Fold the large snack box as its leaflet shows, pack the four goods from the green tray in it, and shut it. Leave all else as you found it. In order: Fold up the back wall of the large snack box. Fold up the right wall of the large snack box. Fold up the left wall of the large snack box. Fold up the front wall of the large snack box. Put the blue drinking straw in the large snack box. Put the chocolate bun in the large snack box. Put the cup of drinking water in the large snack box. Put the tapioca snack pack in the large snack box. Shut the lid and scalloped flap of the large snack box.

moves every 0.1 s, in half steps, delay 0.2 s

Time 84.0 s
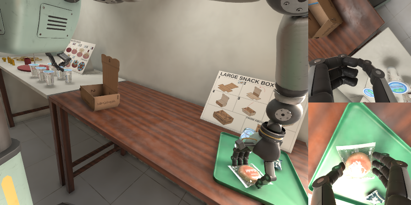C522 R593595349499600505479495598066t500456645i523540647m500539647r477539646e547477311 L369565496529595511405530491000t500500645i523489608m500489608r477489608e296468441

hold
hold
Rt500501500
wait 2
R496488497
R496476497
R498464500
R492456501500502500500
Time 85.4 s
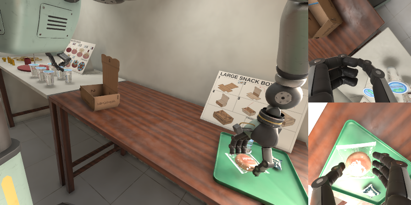C522 R584583354494600504485495599067t500455645i523540647m500539647r477539646e544474305 L369565496529595511405530491000t500500645i523489608m500489608r477489608e296469441

R396492544496508514500
R398492545496506512500e508508511
R398492545496504510500e510514514
R399490547497502508500e515510523
R400490545495500507500e519508533
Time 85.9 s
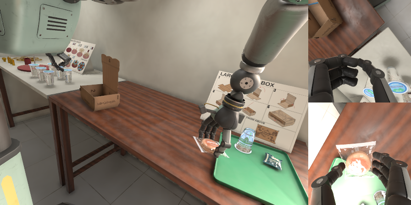C522 R557581367484599501493498600067t500455645i523540647m500539647r477539646e544476306 L369565496529595511405530491000t500500645i523489608m500489608r477489608e296468441

R399488547495500507500
R397488549497498508500
R399488547497496506500
R399486549495494503500e532506578
R401486551496492501500
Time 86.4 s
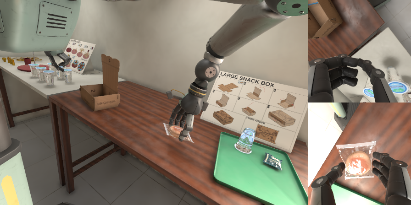C522 R530578380478598497492502600067t500455645i523540647m500539647r477539646e551476318 L369565496529595511405530491000t500500645i523489608m500489608r477489608e296468441

R402486553496492501500
R403484552496490501500
R402484553496488501500
R402484555496488499500
R402484557496488497500e486494666
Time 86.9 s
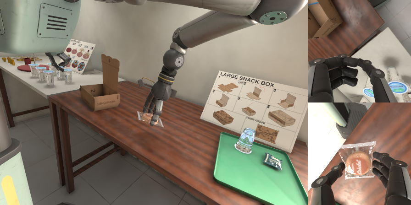C522 R504575394479597491484506599067t500455645i523540647m500539647r477539646e558477350 L369565496529595511405530491000t500500645i523489608m500489608r477489608e296468441

R406484558497486495500e470486665
R407482562497484495500
R409482565497482493500
R411482565497482493500
R411486567497480493500e408484635
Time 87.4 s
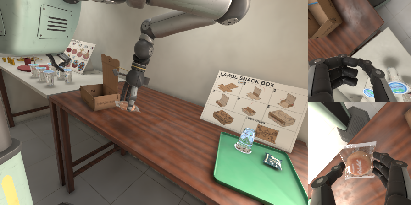C522 R479570411484597484472511595067t500455645i523540647m500539647r477539646e548474394 L369565496529595511405530491000t500500645i523489608m500489608r477489608e296469440

R416486572497478491500e387460626
R421486575498478489500e382460609
R423488577498478489500e374460592
R424490581498478488500e364458580
R430492586498476486500e358464567
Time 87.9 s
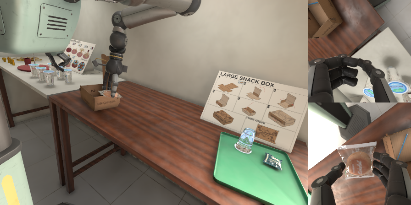C522 R457567431496598479455517588067t500455645i523540647m500539647r477539646e518466426 L369566496529595511405530491000t500500645i523489608m500489608r477489608e296469440

R437498589498476486500e348468551
R447506591499478484500i500503500m500504500r500504500e348478537
R459516581500482486500
R469522566501486492500
R486518536501492496500
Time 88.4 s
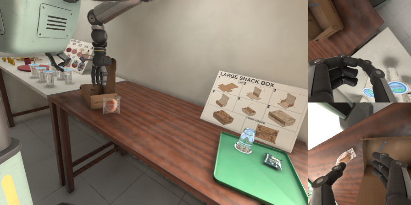C522 R440567455515596477441528576066t500456645i523540647m500540647r477540647e479459439 L368565496529595511405531491000t500500645i523489608m500489608r477489608e296468441

hold
R502500498
hold
hold
R511486467506512501500t500499500i500502500m500501500r500502500
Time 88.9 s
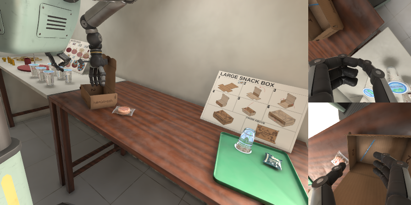C522 R437570462519596477438530573069t500456645i523542647m500542647r477542646e472462439 L369565496529595511405530491000t500500645i523489608m500489608r477489608e296468441

R522474437512526502500t500495500i500505500m500505500r500505500
R535474420516532502500t500492500i500509500m500508500r500509500e596480485
R541482417516532502500t500489500i500511500m500511500r500511500e590486480
R545492418514532504500t500488500i500512500m500512500r500512500e591498476
R548502425511532506500t500487500i500511500m500511500r500511500e590508472
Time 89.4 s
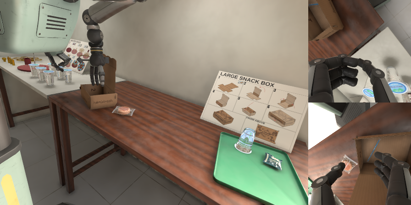C522 R442566450514598484452521585078t500452645i523548647m500548647r477548647e492458436 L369565496530595511405531491000t500500645i523489608m500489608r477489608e296468441

R555514434511534506500e588516467
R561526445511534506500e587524463
R567536462509534506500e581532460
R572542483509534506500t500499500e578532456
R575542512509532506500e575534451
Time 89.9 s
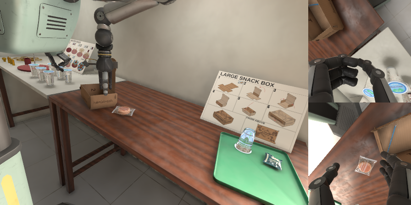C522 R456570433505600493480508598103t500439645i523560647m500560647r477560647e516462427 L368565496530595511405531491000t500500645i523489608m500489608r477489608e296468441

R575538536510530504500e571544448
R563526548508526503500e549540459
R547514548504520503500
R524504530504510501500
R507500509
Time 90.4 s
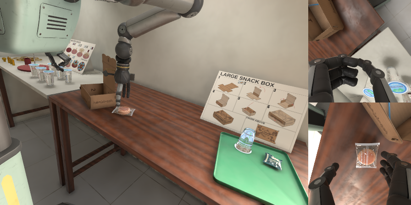C522 R474579440500600499508501600104t500438645i523560647m500560647r477560647e532471415 L369565496529595511405530491000t500500645i523489608m500489608r477489608e296468441

hold
R498498498500500500500
hold
R500502498t500503500m500499500r500499500
R498522500t500506500i500496500m500496500r500495500
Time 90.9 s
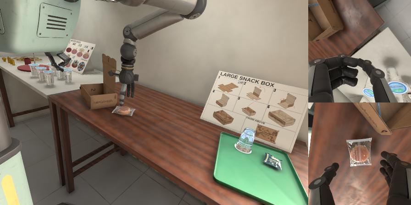C522 R476580442500600500511500599104t500438645i523560647m500560647r477560647e532471415 L369565496529595511405531491000t500500645i523489608m500489608r477489608e296468441

R494546499500502500500
R494558499m500496500r500495500
R496560499i500496500m500496500r500497500
R500550500t500502500e496548499
R502536498t500498500i500501500m500501500e499542496
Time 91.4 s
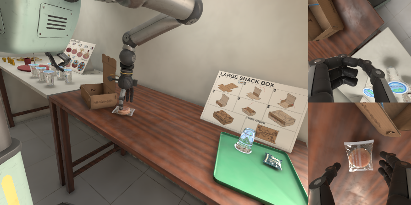C522 R475590443500600500511500599095t500443645i523557647m500556647r477555647e530479417 L369565496529595511405530491000t500500645i523489608m500489608r477489608e296468441

R503516496t500503501i500499500m500498500r500497500
Rt500500501m500499500r500499500
Rt500502500i500500499m500499500
R500500498t500505500i500498500m500498500r500498500
Rt500503499r500499500
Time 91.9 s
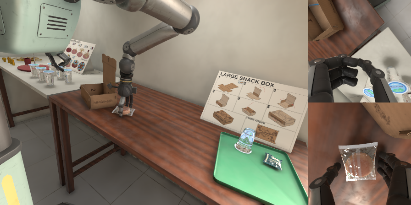C522 R475596443500600500511500599092t500444646i523554647m500553647r477553647e530484416 L369565496529595511405531491000t500500645i523489608m500489608r477489608e296468440

Rt500505500i500495500m500495500r500495500
Rt500507500i500492500m500492500r500495500
Rt500509500i500490500m500495500r500495500
Ri500495500m500495500r500495500
Rt500500499i500495500m500496500r500495500
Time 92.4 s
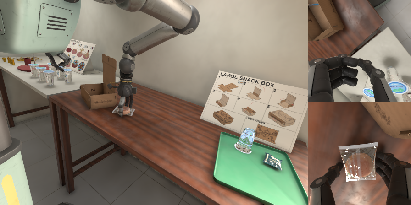C522 R475596443500600500511500599078t500451645i523547647m500547647r477548647e530484416 L369565496529595511405531491000t500500645i523489608m500489608r477489608e296468440

Rt500499500m500496500
Rt500500499r500497500
Rt500503500
Rt500502500m500499500
Rt500504500i500497500m500497500r500496500
Rt500504500i500496500m500496500
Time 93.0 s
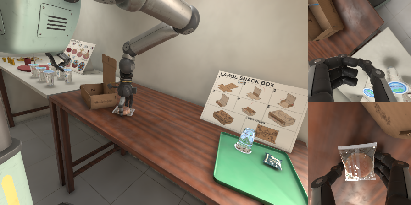C522 R475596443500600500511500599070t500455645i523542647m500542647r477542647e530484416 L369565496529595511405531491000t500500645i523489608m500489608r477489608e296468441

hold
Rt500503500i500497500m500497500r500497500
Ri500497500r500497500
hold
Rt500501500
hold
R503500496
hold
Ri500499500r500499500
R500498498
hold
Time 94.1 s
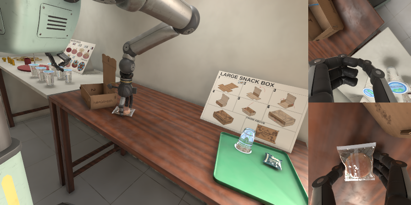C522 R475596443500600500511500599065t500456645i523539647m500539647r477540647e530484416 L369565496529595511405531491000t500500645i523489608m500489608r477489608e296468440

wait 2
R500496498
R500488498
R502480498
R502466498
R499454496500498500500
R495436481494490497500
R486422463488480496500e490448515
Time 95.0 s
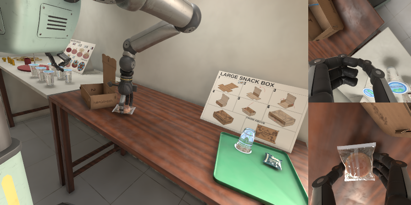C522 R475591443500600500511500599065t500456645i523539647m500539647r477540647e531480415 L369565496529595511405530491000t500500645i523489608m500489608r477489608e296468440

R460424455485476496500
R434436455481476495500
R411450476480474497500e409456567
R401462501480470499500e390458570
R403470525482468501500e387470559
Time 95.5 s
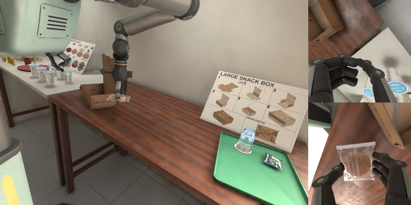C522 R464573433504599488493512599065t500456645i523539647m500539647r477540647e520468425 L369565496529595511405530491000t500500645i523489608m500489608r477489608e296468441

R409476540486466502500e383466548
R422480557489464502500e381468538
R435486569492464501500e386480529
R450494583494466501500e389494521
R465502592496468501500e395500514
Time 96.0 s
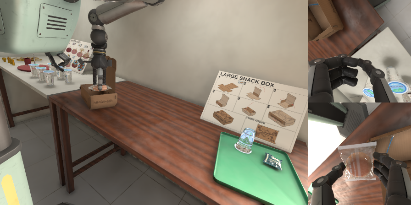C522 R440566444510597476463526589065t500456645i523539647m500539647r477540647e489460437 L368565496529595511405531491000t500500645i523489608m500489608r477489608e296468441

R478514586500478500500
R487524567504488499500
R496518536
R503506509
hold
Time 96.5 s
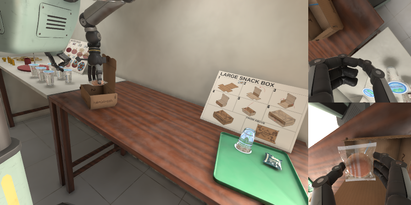C522 R433570466516596477445528579065t500456645i523539647m500539647r477540647e469463439 L368566496529595511405531491000t500500645i523489608m500489608r477489608e296468441

hold
hold
hold
R503524496
R503550492
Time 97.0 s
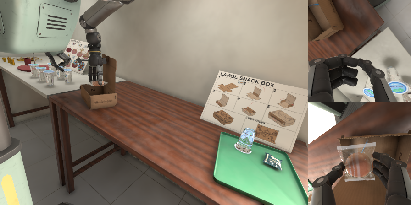C522 R433570466516596477445528579065t500456645i523539647m500539647r477540647e469463439 L369565496529595511405531491000t500500645i523489608m500489608r477489608e296468441

R506562491
R505560493
R505560493
R503556492
R503544494e497546495
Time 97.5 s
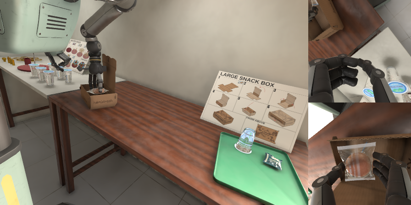C522 R434584465516596477445528579065t500456645i523539647m500539647r477540647e467474440 L369565496529595511405531491000t500500645i523489608m500489608r477489608e296468441

R503530494
R503516496
R503504496
hold
hold
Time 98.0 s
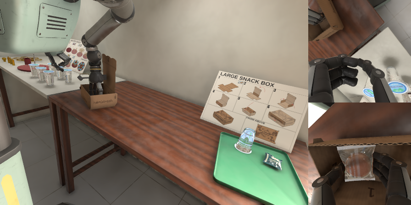C522 R434593464516596477445528579065t500456645i523539647m500539647r477540647e467481440 L369565496529595511405531491000t500500645i523489608m500489608r477489608e296468441

hold
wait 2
Rt500501500
Rt500498500i500503500m500502500r500502500
Rt500495500i500507500m500507500r500506500
Rt500494500i500510500m500509500r500509500
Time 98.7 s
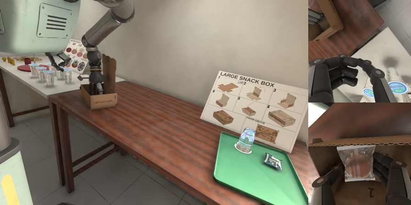C522 R434593464516596477445528579066t500456645i523539647m500539647r477540647e467481440 L368565496529595511405531491000t500500645i523489608m500489608r477489608e296468441

Rt500494500m500508500r500508500
Rt500496500
Rt500498500r500502500
hold
hold
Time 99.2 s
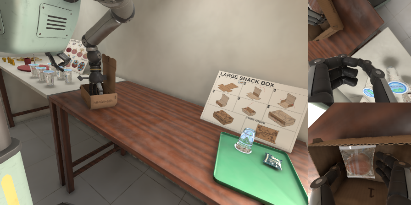C522 R434593464516596477445528579081t500449645i523549647m500549647r477549647e467481440 L369565496529595511405531491000t500500645i523489608m500489608r477489608e296468441

hold
hold
hold
hold
hold
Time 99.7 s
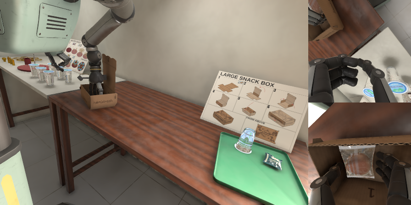C522 R434593464516596477445528579082t500450645i523549647m500549647r477549647e467481440 L369565496529595511405531491000t500500645i523489608m500489608r477489608e296468441

hold
hold
hold
hold
hold
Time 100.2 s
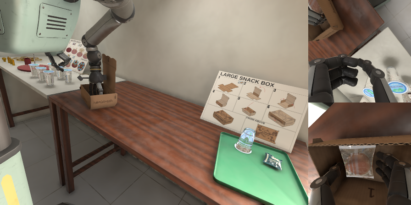C522 R434593464516596477445528579082t500450645i523549647m500549647r477549647e467481440 L369565496529595511405531491000t500500645i523489608m500489608r477489608e296468441

hold
hold
hold
hold
R500476500
R500452502
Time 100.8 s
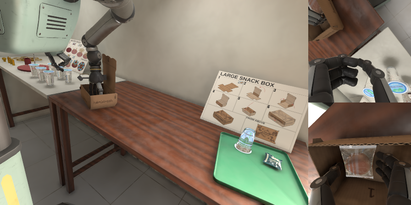C522 R434593464516596477445528579082t500450645i523549647m500549647r477549647e467481440 L369565496529595511405531491000t500500645i523489608m500489608r477489608e296468441

R500432502
R498424502
R497420504
R498420500500498502500e505442497
R501416480499494506500e522420491
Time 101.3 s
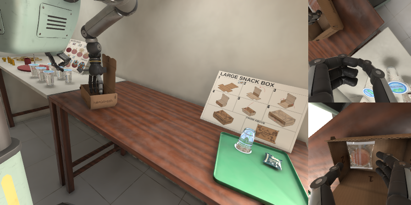C522 R433578466516596478445527579082t500450645i523549647m500549647r477549647e470470440 L369565496529595511405531491000t500500645i523489608m500489608r477489608e296468441

R509418453498490510500e547422487
R522436425498486516500
R533462406499482522500
R546484400498478524500
R554498403498474524500
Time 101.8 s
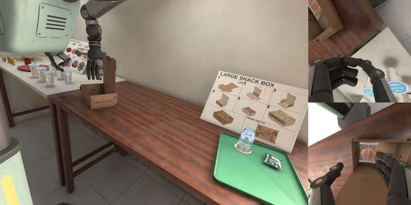C522 R435559454509597478436522574082t500450645i523549647m500549647r477549647e489453436 L368565496530595511405531491000t500500645i523489608m500489608r477489608e296468441

R561510406500472524500
R567518411503470523500
R572522418503468519500
R577524423503468517500
R580526430504468515500
